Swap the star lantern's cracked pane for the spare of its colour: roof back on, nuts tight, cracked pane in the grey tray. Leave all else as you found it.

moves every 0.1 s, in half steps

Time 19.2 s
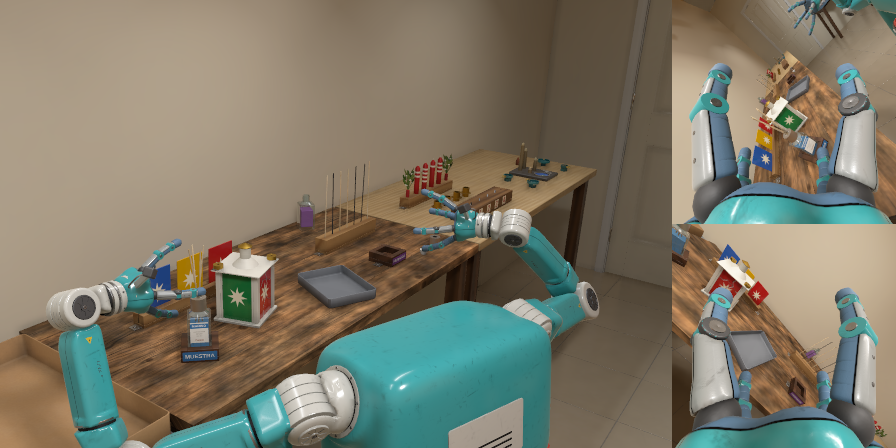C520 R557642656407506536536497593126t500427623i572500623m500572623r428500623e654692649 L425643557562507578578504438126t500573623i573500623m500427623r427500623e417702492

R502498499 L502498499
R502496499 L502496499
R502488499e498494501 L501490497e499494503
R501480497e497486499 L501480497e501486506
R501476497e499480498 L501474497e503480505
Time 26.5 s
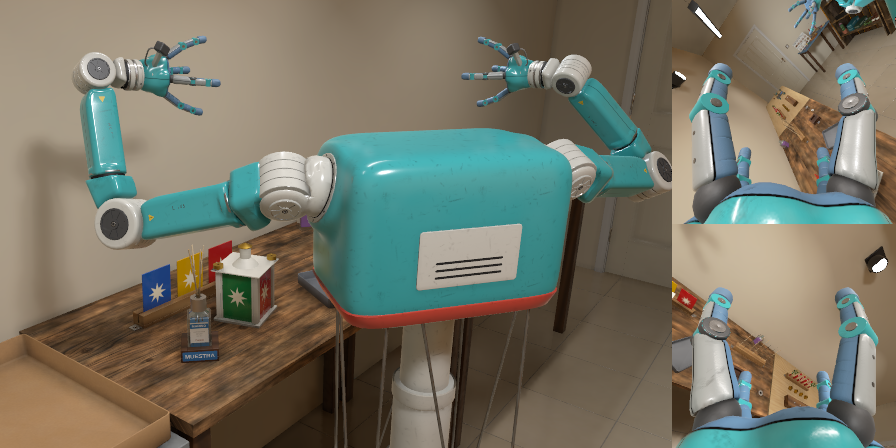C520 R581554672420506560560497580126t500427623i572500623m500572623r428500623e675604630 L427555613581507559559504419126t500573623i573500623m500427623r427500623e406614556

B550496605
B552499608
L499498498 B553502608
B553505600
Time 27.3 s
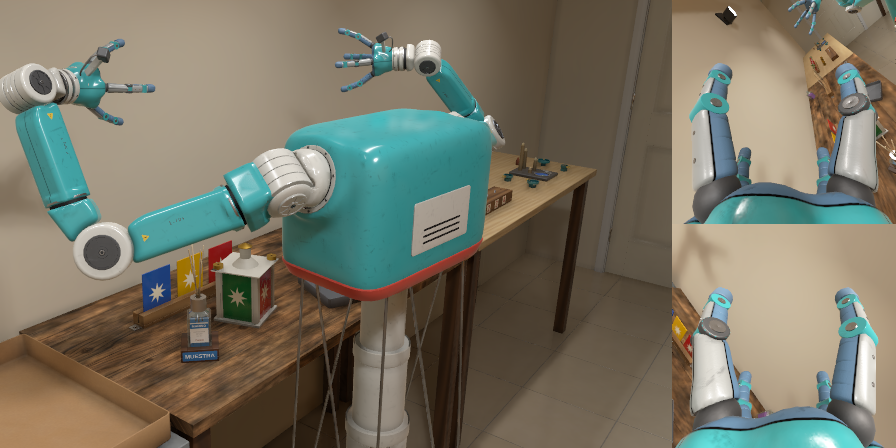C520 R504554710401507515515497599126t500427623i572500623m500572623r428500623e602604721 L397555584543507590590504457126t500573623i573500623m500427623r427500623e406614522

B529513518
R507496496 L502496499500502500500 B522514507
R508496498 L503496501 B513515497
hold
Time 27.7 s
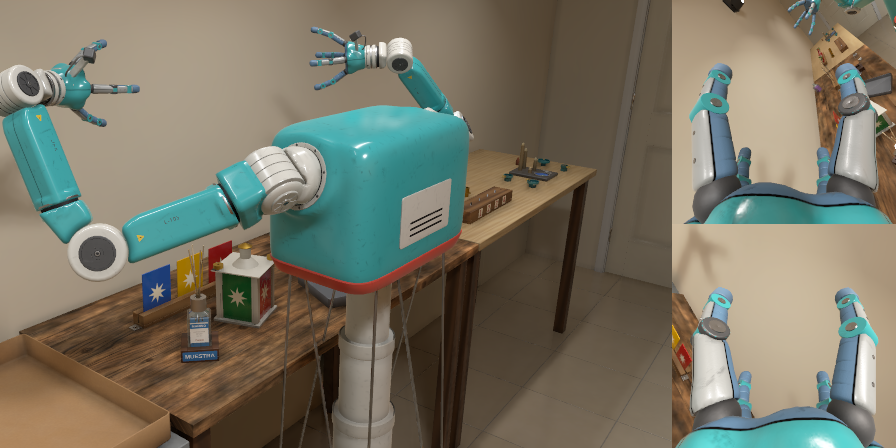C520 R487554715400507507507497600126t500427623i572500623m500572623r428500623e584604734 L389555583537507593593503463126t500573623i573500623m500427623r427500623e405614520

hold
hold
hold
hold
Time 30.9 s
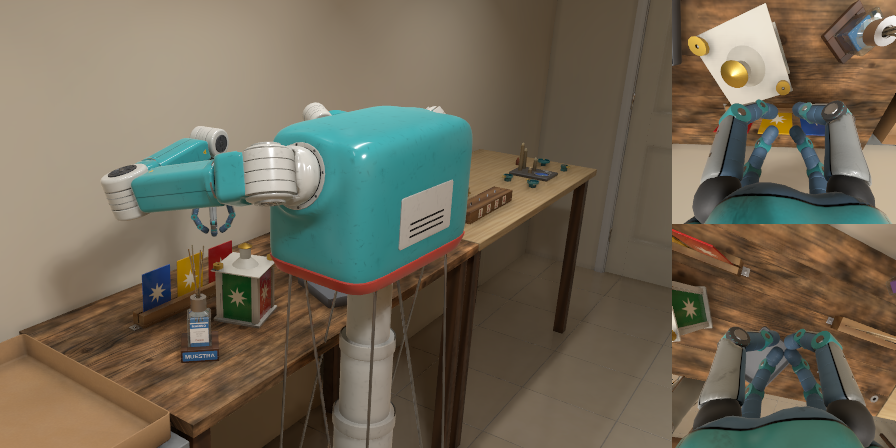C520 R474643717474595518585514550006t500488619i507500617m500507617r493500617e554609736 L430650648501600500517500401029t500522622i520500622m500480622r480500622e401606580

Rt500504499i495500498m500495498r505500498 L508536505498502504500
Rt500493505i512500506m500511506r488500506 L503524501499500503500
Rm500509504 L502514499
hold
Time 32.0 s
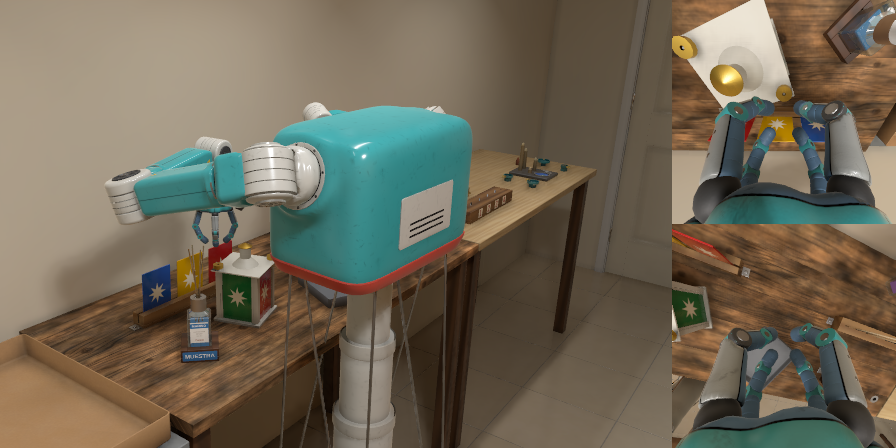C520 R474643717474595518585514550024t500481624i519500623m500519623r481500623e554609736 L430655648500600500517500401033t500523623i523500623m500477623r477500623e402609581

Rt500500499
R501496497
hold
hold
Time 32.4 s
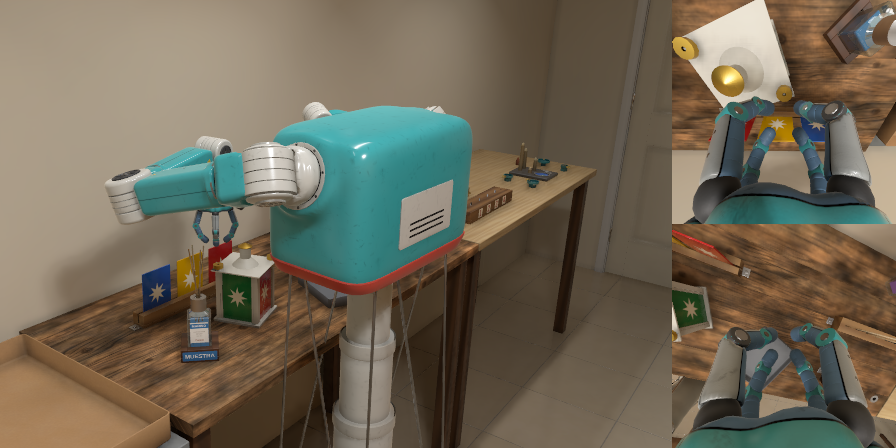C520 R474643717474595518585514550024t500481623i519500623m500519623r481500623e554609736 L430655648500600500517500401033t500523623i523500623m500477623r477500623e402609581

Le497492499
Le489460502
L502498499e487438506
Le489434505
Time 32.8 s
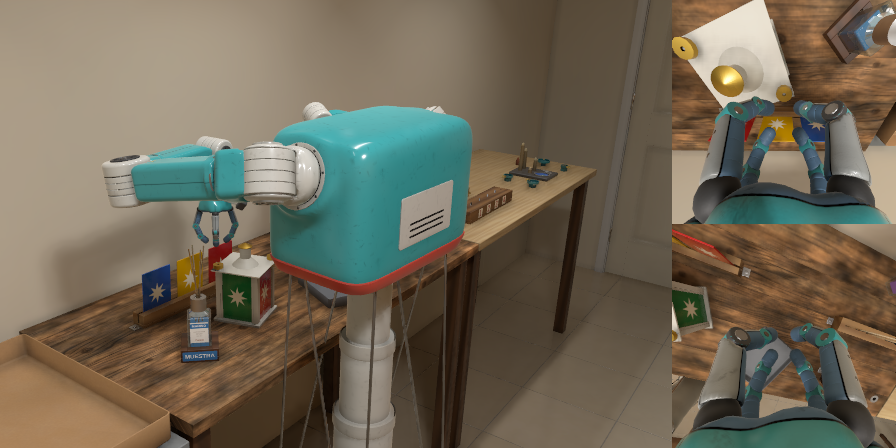C520 R474643717474595518585514550024t500481623i519500623m500519623r481500623e554609736 L430655648499600500517500401033t500523623i523500623m500477623r477500623e401601582

Le493440504
L501496497e496440505
Le499448506
L501498497499500498500
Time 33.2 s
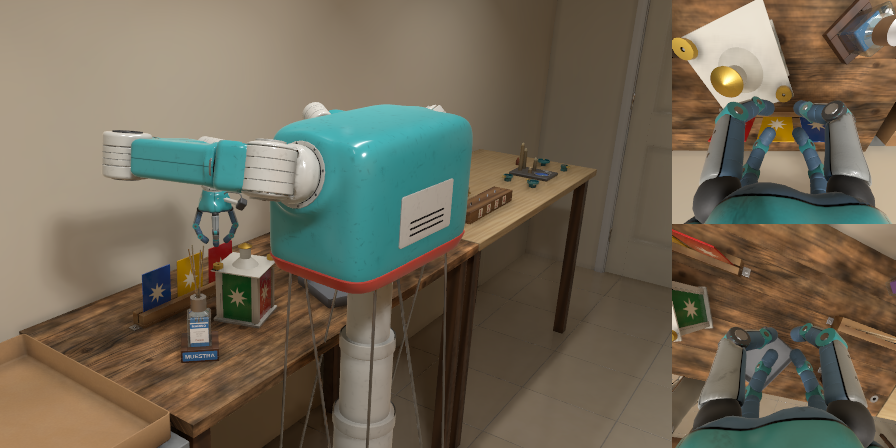C520 R474643717474595518585514550024t500481623i519500623m500519623r481500623e554608736 L430655648499600500516500401033t500523623i523500623m500477623r477500623e400588583

hold
hold
hold
hold
L502504499500508500500
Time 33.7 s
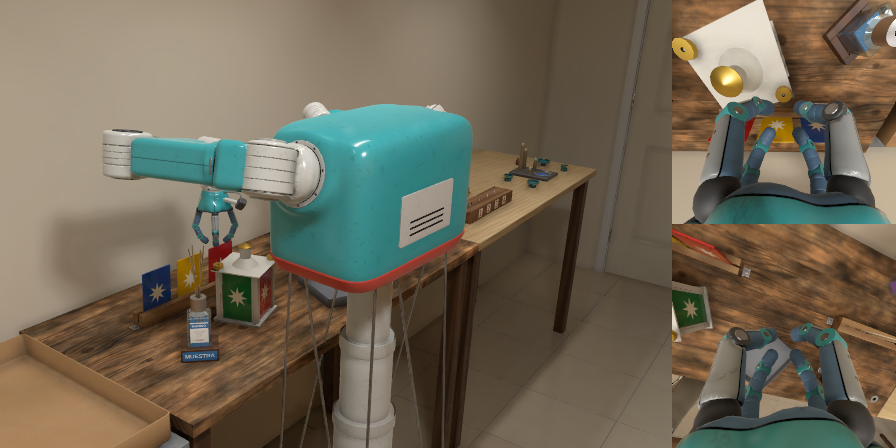C520 R474643717474595518585514550024t500481623i519500623m500519623r481500623e554608736 L430655648500600500516500401033t500523623i523500623m500477623r477500623e400588583

L503514498500518500500
L503528498501530502500
L503540498501538502500
L506546499500538500500
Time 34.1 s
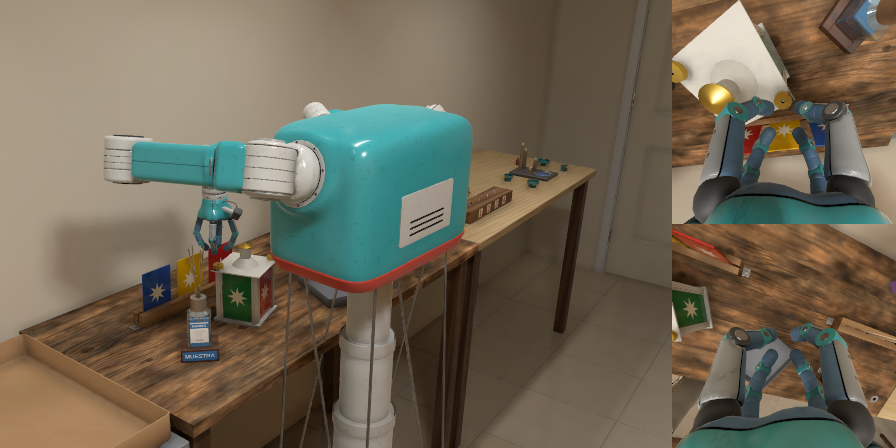C520 R474643717474595518585514550024t500481623i519500623m500519623r481500623e554608736 L430662648500600500496500400033t500523623i523500623m500477623r477500623e400591584

L505544497500530500500
L503534498502516499500
L502524499502506499500t500496500i496500500m500504500r504500500
L502514499t500495500
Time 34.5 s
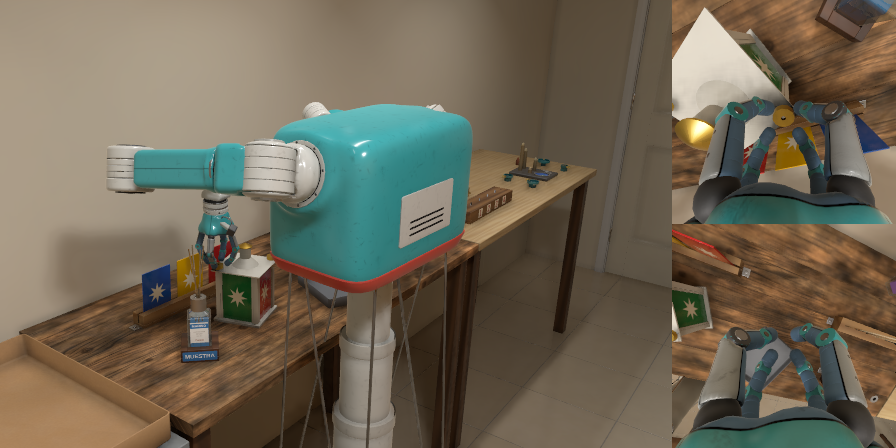C520 R474643717474595518585514550024t500481623i519500623m500519623r481500623e554608736 L431670648500600500481500402033t500523623i523500623m500477623r477500623e401596584

L502506499i495500500m500505500r505500500
Lt500495500i495500500m500505500r505500500
Lt500496500i495500500m500505500r505500500
Lt500497498i496500498m500503498r503500498
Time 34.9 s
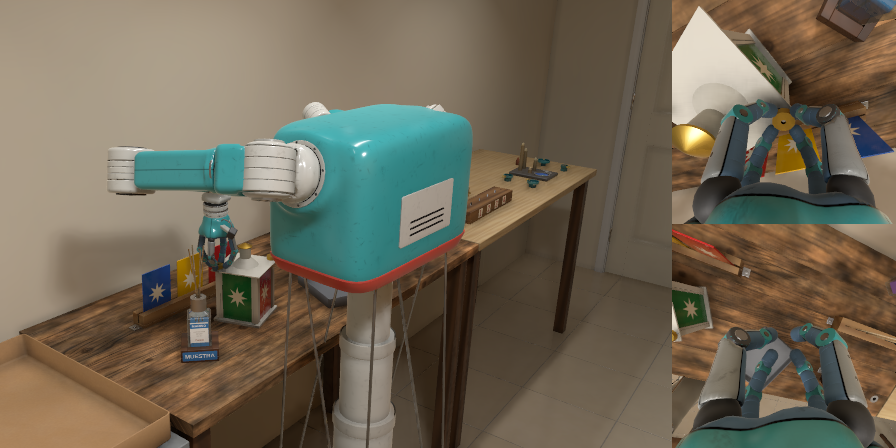C520 R474643717474595518585514550024t500481623i519500623m500519623r481500623e554608736 L431671648500600500481500402023t500518624i518500624m500482624r482500623e401597584

Lt500495497i491500496m500508496r508500496
L502498499501492502500t500492496i488500494m500511494r511500494
L502496499500450500500t500492496i488500493m500512494
L502496499500406500500t500492496i488500494
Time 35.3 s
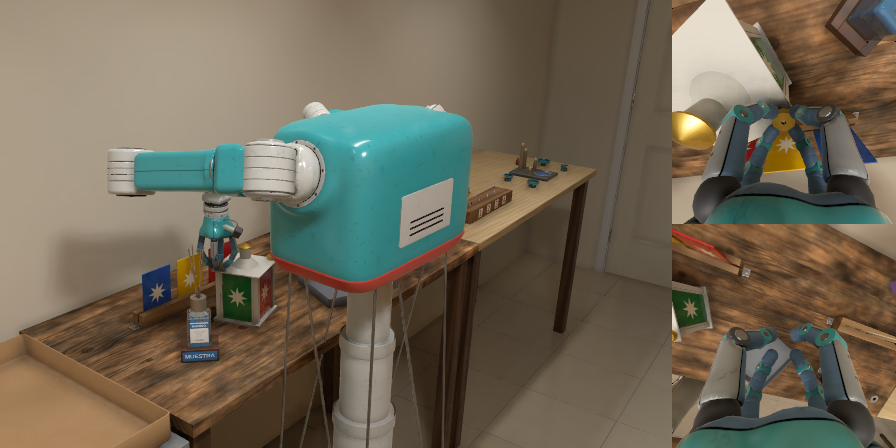C520 R474643717474595518585514550024t500481623i519500623m500519623r481500623e554608736 L431671648500600500507500400021t500517622i517500622m500483622r483500622e401597584

L500496500500388500500
L500496500499384498500
L500496500499382498500
L500496500500382500500
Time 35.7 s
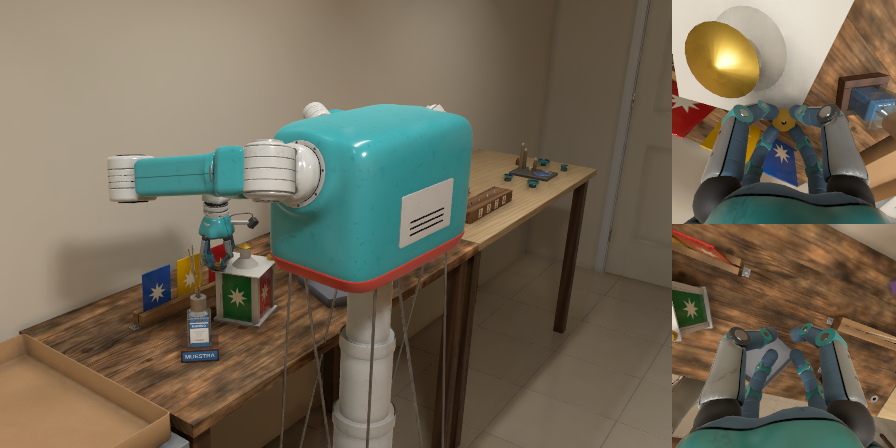C520 R474643717474595518585514550024t500481623i519500623m500519623r481500623e554608736 L431671648500600500582500442021t500517622i517500622m500484622r483500622e401600584

L500496500500380500500
L502496499500380500500t500491496i488500494r512500494
L500496500500382500500t500492496i489500495m500510495r510500495
L500496500500382500500
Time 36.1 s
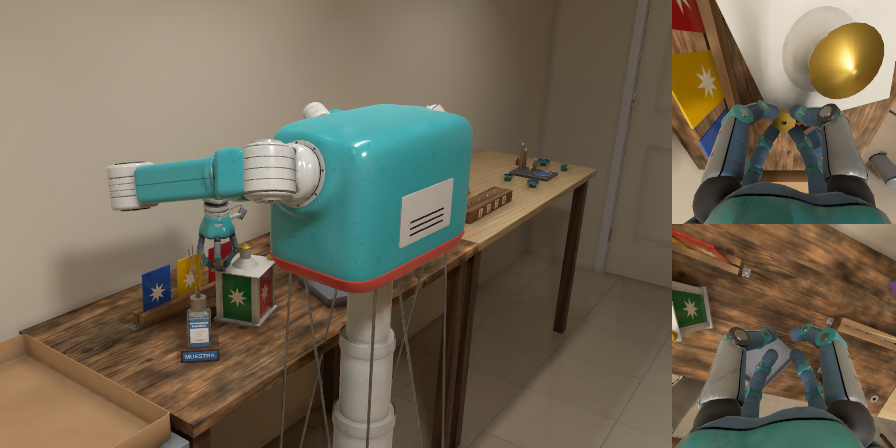C520 R474643717474595518585514550024t500481623i519500623m500519623r481500623e554608736 L431671648500600500596500528020t500517622i517500622m500483622r483500622e402604583

L500496500502382499500t500491496i488500494m500511495r512500494
L500496500502382499500t500490495i486500493m500513494r514500493
L500496500500382500500t500489494i484500492m500515492r516500492
L501496502499382498500t500488494i484500491m500516492r516500491
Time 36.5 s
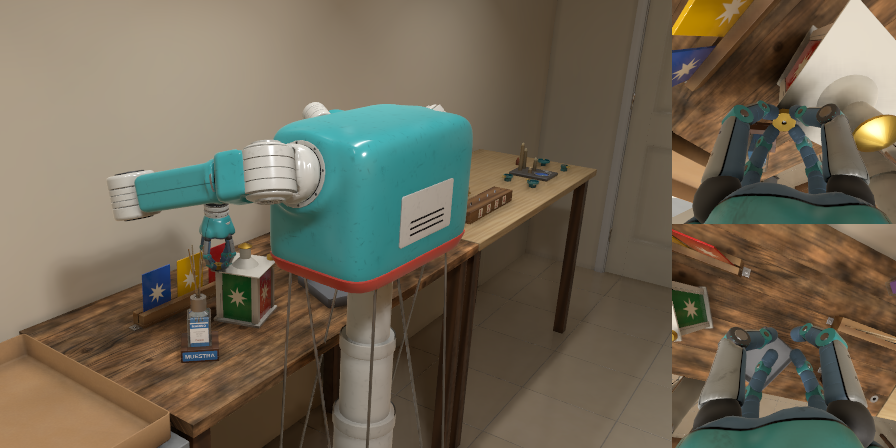C520 R474643717474595518585514550024t500481623i519500623m500519623r481500623e554608736 L431671648500600500538500592020t500517622i517500622m500483622r483500622e402608581

L501496502500382500500
L500496500500382500500
L500496500502382499500
L500496500500382500500
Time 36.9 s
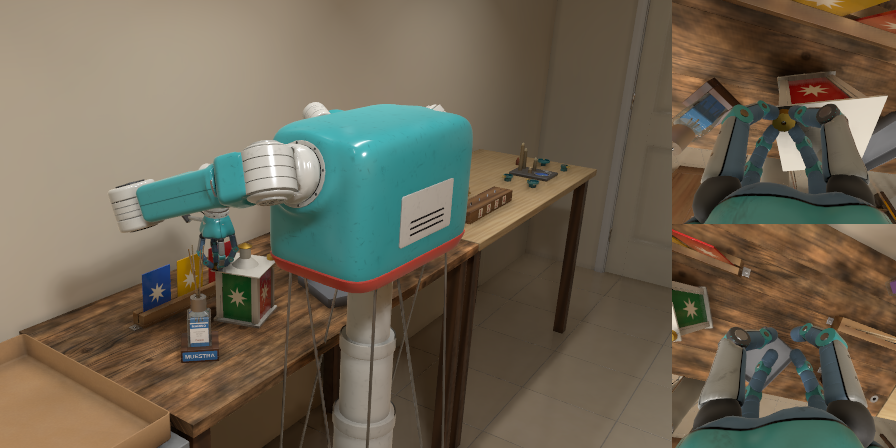C520 R474643717474595518585514550024t500481623i519500623m500519623r481500623e554608736 L431671648500600500452500588020t500516622i517500622m500483622r484500622e404613580

L500496500500382500500e511532495
L501496502502382499500
L501496502502382499500
L501496502499382498500t500492496i487500494m500513494r512500494
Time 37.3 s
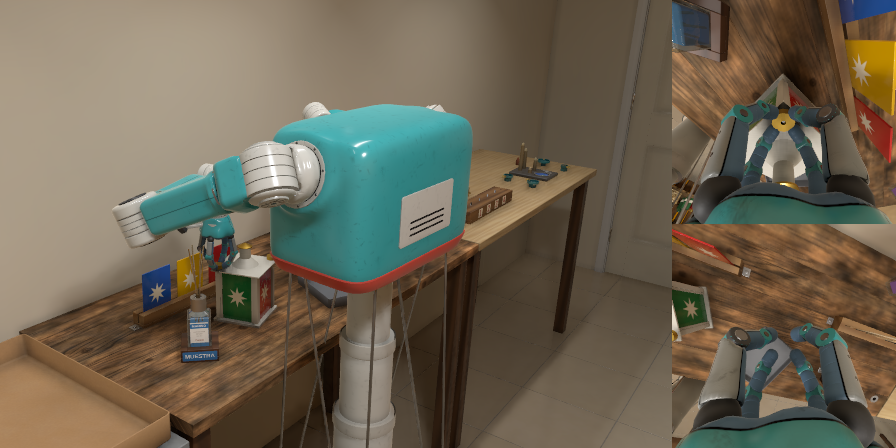C520 R474643717474595518585514550024t500481623i519500623m500519623r481500623e554608736 L431671648500600500401500517020t500516622i517500622m500483622r484500622e406620579

L501496502499382498500t500497499i495500498m500505498r504500498
R503498501 L501494502502398499500t500501500i501500500m500499500r499500500
L502492499503482501500t500502500i502500500m500498500r498500500
L502490499501570502500t500503500i502500500m500497500r497500500
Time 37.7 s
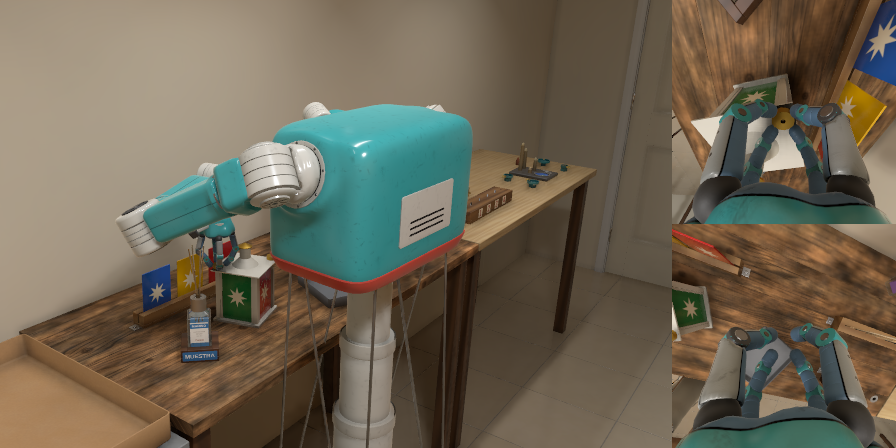C520 R474643717474595518585514550024t500481623i519500623m500519623r481500623e554608736 L431671648500600501402500479024t500519622i520500623m500481623r482500622e408624579

L502490499498610501500
L502490499498616501500
L503494498500618500500t500501500i501500500m500498500r498500501
L503496498501618502500t500502500i502500500r497500501
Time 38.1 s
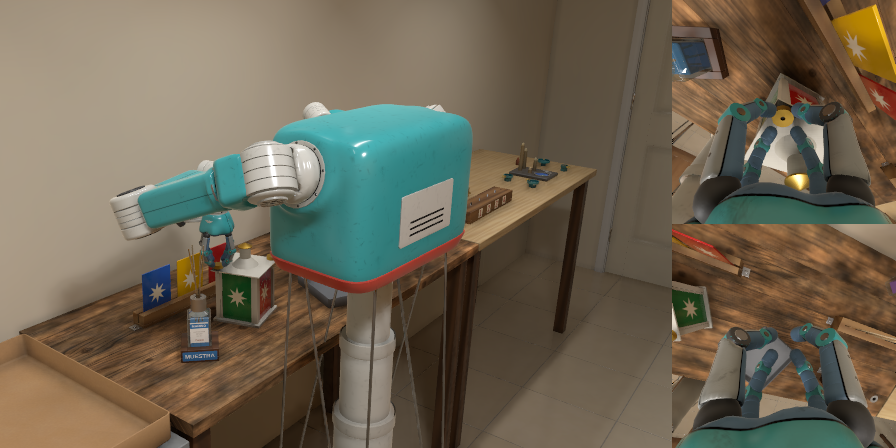C520 R474643717474595518585514550024t500481623i519500623m500519623r481500623e554608736 L431669648500600500422500563028t500520622i521500623m500479622r480500622e405616580

L501498497501618502500m500498501
L502498499500618500500
L502496499500618500500t500501501i501500501
L501496497501618502500
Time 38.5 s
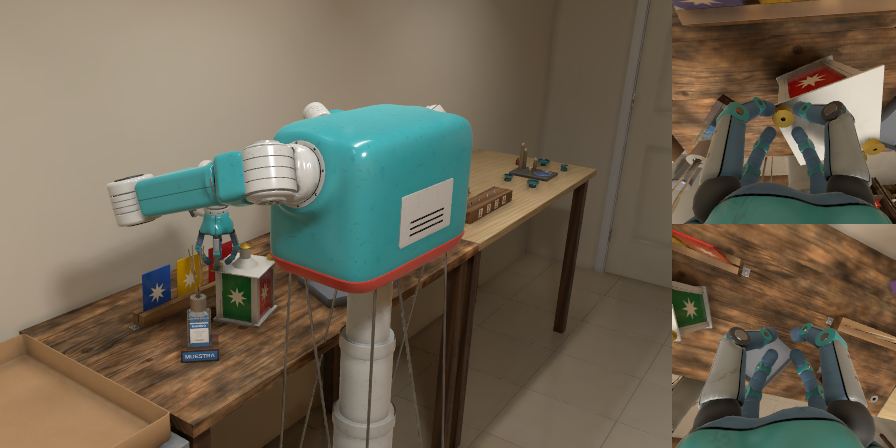C520 R474643717474595518585514550024t500481623i519500623m500519623r481500623e554608736 L431669648500600500501500600032t500522623i522500623m500477623r478500623e403610581

L501498497501618502500
L502498499501618502500
L502498499501618502500
L502496499500616500500
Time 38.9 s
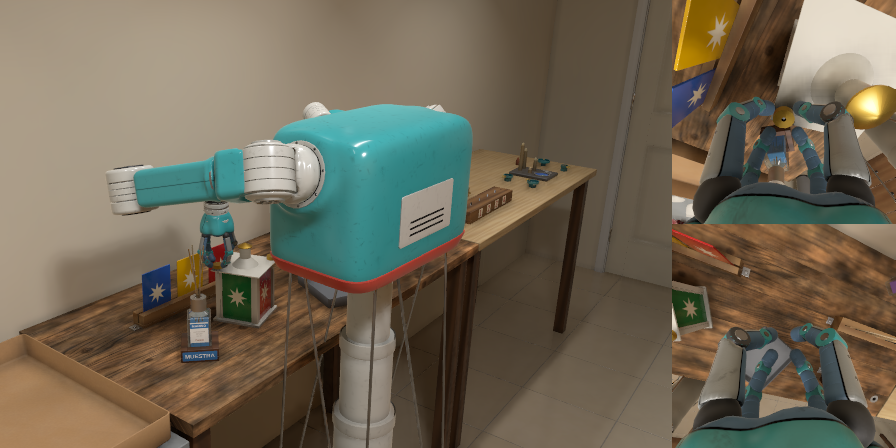C520 R474643717474595518585514550024t500481623i519500623m500519623r481500623e554608736 L431669648500600500578500562032t500523623i523500623m500477623r478500623e402605582

L501496497498618501500
L502498499501618502500
L502498499501618502500
L500496500501618502500
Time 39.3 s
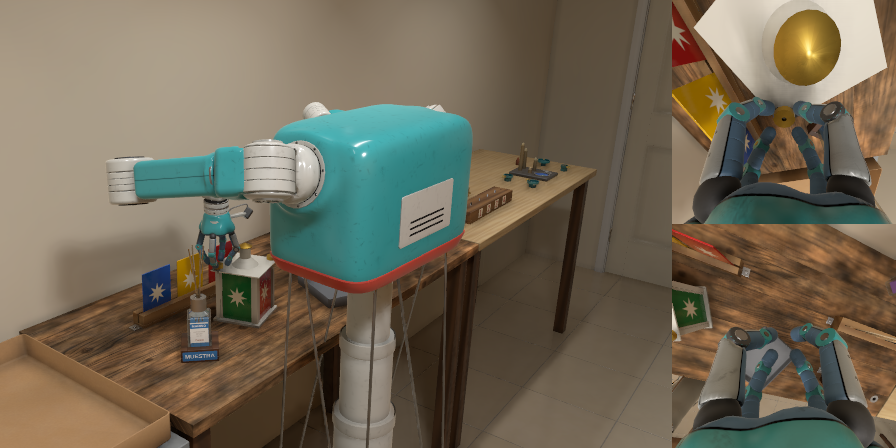C520 R474643717474595518585514550024t500481623i519500623m500519623r481500623e554608736 L431669648500600500597500477032t500523623i523500623m500477623r478500623e401601583

L502498499500618500500
L502498499500618500500
L501500497501618502500
L502504499501616502500t500495500i495500500m500505500r503500501
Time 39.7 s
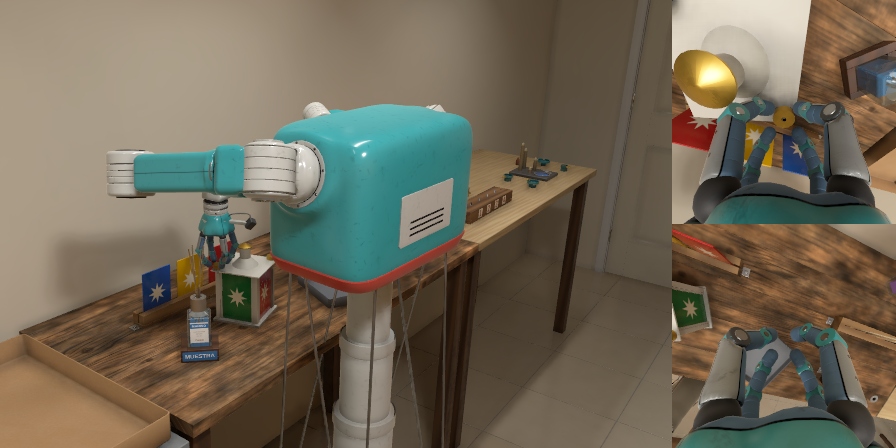C520 R474643717474595518585514550024t500481623i519500623m500519623r481500623e554608736 L431670648500600500543500410032t500523623i523500623m500477623r478500623e401598584

L502506499501618502500t500494500i494500500m500506500r504500501
L502504499500610500500t500494500r505500500
L502502499498568501500t500498499i498500499m500502499r502500499
L502498499500524500500t500495497i492500496m500508496r508500496
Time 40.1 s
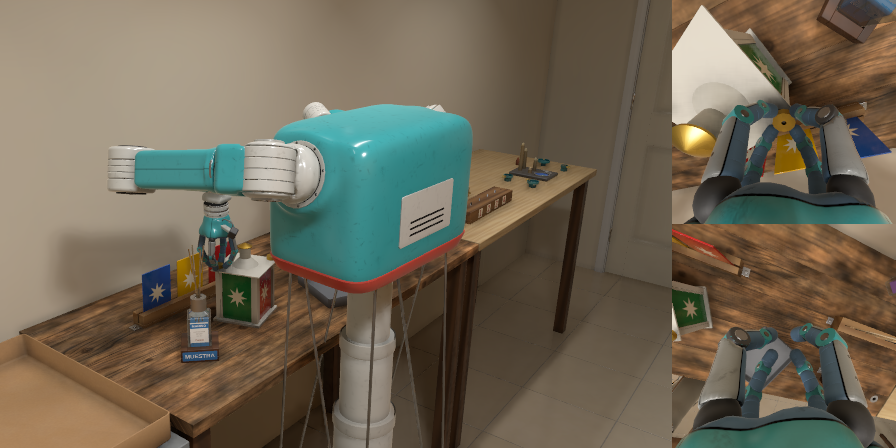C520 R474643717474595518585514550024t500481623i519500623m500519623r481500623e554608736 L431671648500600500481500402023t500518623i518500623m500482623r481500623e401596585

Lt500490495i485500492m500515492r514500493
Li487500493m500514493
L500496500501492502500t500492496i488500494r512500494
L500496500500450500500
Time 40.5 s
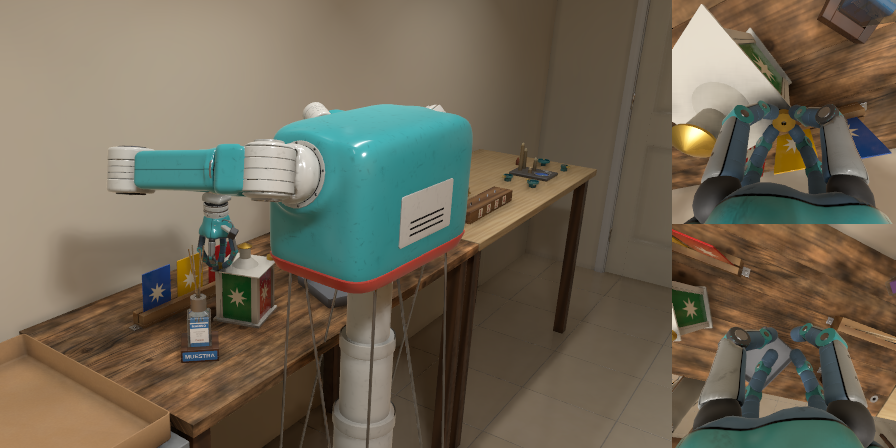C520 R474643717474595518585514550024t500481623i519500623m500519623r481500623e554608736 L431671648500600500488500401020t500516623i517500622m500483622r483500622e401596585

L500496500500406500500t500492496
L500496500500386500500r511500495
L502496499500382500500
L502496499499382498500t500490495i486500493m500514493r513500494
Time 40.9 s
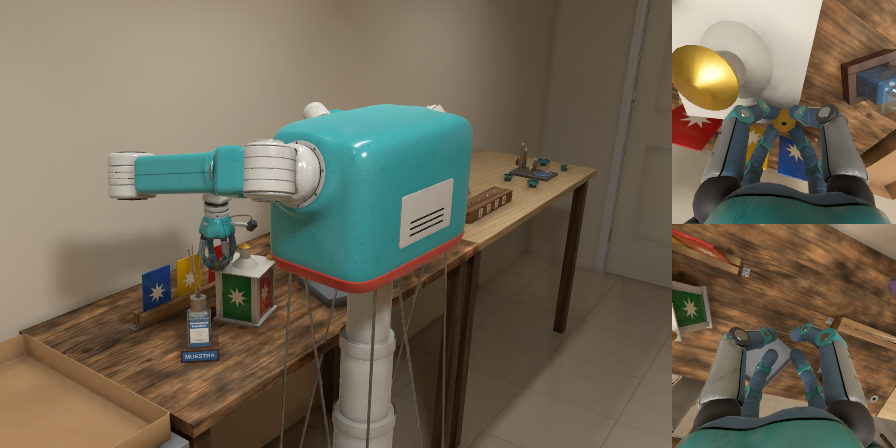C520 R474643717474595518585514550024t500481623i519500623m500519623r481500623e554608736 L431671648500600500559500419020t500517623i517500622m500483622r483500622e401599584

L500496500499382498500t500492496i488500495m500512494r511500495e501524490
L500496500500382500500
L502496499500382500500
L502496499500382500500
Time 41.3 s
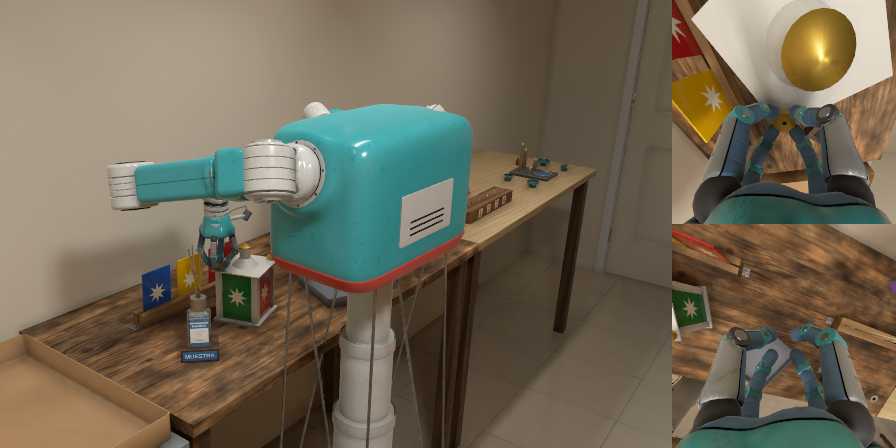C520 R474643717474595518585514550024t500481623i519500623m500519623r481500623e554608736 L431671648500600500600500506020t500517623i516500623m500483622r483500622e402604583

L502496499500382500500
L502496499500382500500
L502496499502382499500
L502496499502382499500
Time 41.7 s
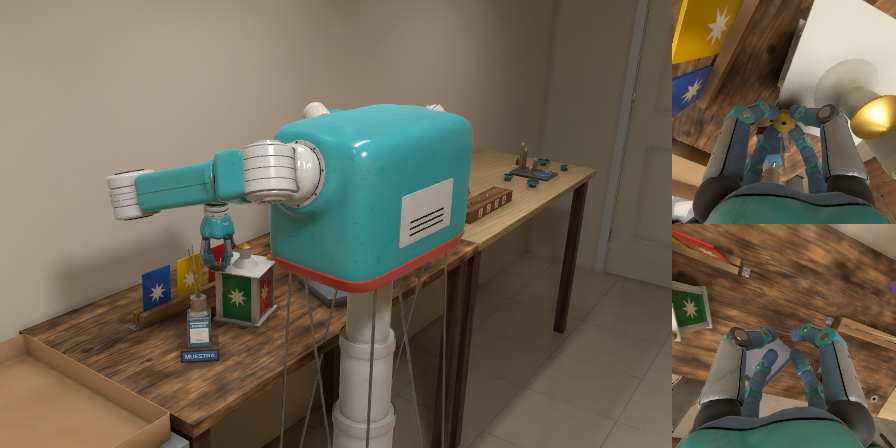C520 R474643717474595518585514550024t500481623i519500623m500519623r481500623e554608736 L431671648500600500558500582020t500517623i516500623m500483622r483500622e402608581

L502496499499382498500
L502496499499382498500
L502496499500382500500
L502496499500382500500
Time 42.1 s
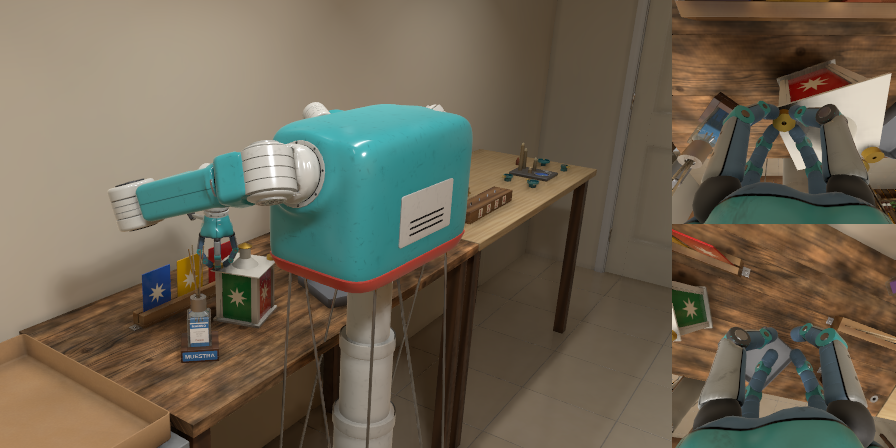C520 R474643717474595518585514550024t500481623i519500623m500519623r481500623e554608736 L431671648500600500472500596020t500517622i516500623m500483622r483500622e404613580

L503496501500382500500
L503496501500382500500
L503496501502382499500t500491496i487500494m500513494r512500494e513534494
L501496502502382499500t500490495i485500492m500515493r514500493
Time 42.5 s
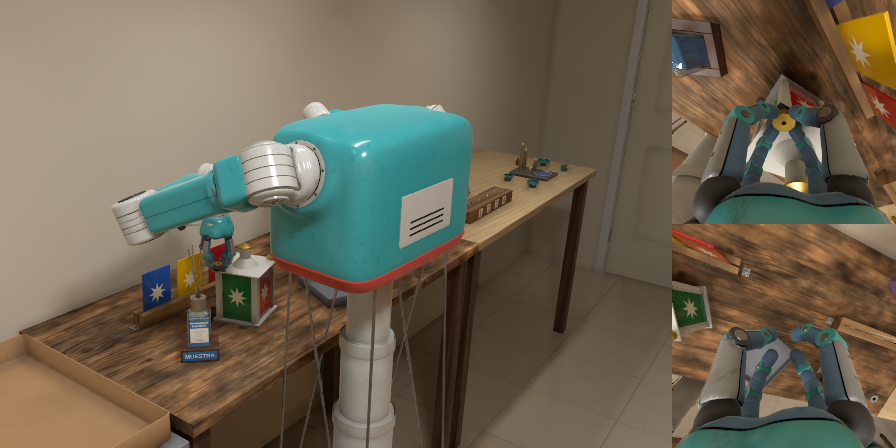C520 R474643717474595518585514550024t500481623i519500623m500519623r481500623e554608736 L431671648500600500408500538020t500516622i517500623m500483622r483500622e406619579

L501496502502382499500t500492496i488500494m500512494r512500494
L501496502502382499500t500497498i496500498m500504498r504500498
L501496502499398498500t500501500i501500500m500499500r499500500
L503494501500482500500t500502500i502500500m500498500r497500500
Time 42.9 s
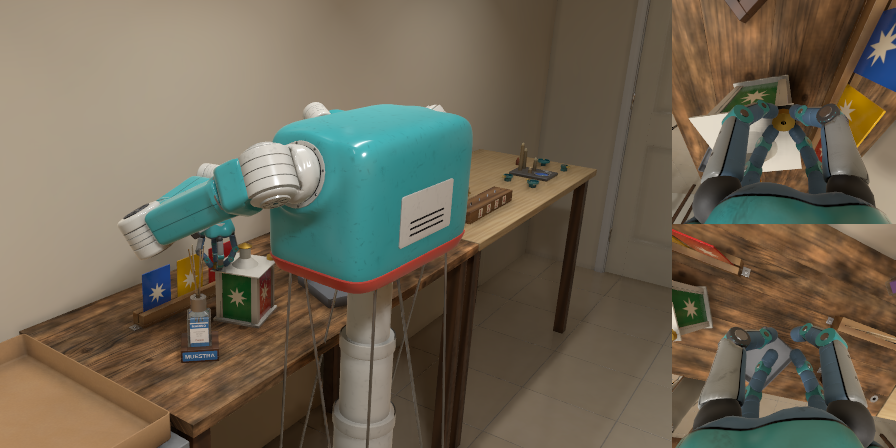C520 R474643717474595518585514550024t500481623i519500623m500519623r481500623e554608736 L431671648500600500406500465023t500518623i518500623m500482623r482500622e409625579

L503490501501570502500t500503500i503500500m500497500r496500500
L502488499501610502500t500503500m500497500
L501490497498616501500i502500500
L501494497498618501500i502500500m500498500
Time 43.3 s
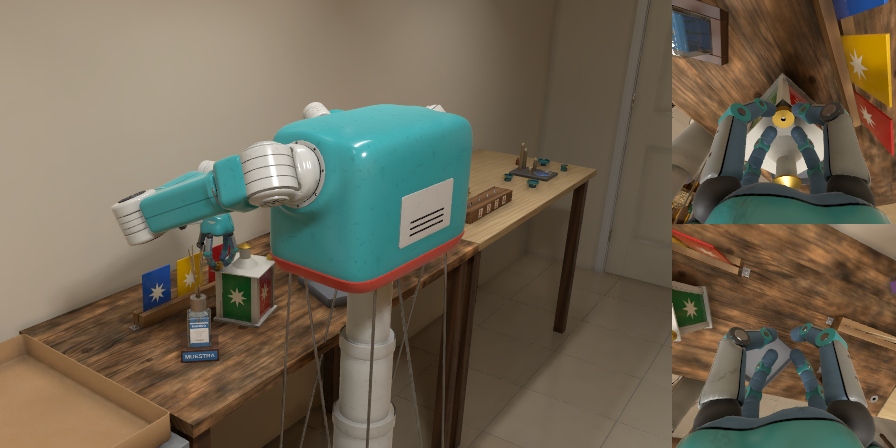C520 R474643717474595518585514550024t500481623i519500623m500519623r481500623e554608736 L431669648500600500410500544029t500521623i521500623m500479623r479500622e406619580

L502496499500618500500t500501500i502500500r499500500
L502498499500618500500t500501500r499500500
L502498499501618502500t500501500m500499500
L501498497501618502500t500501500
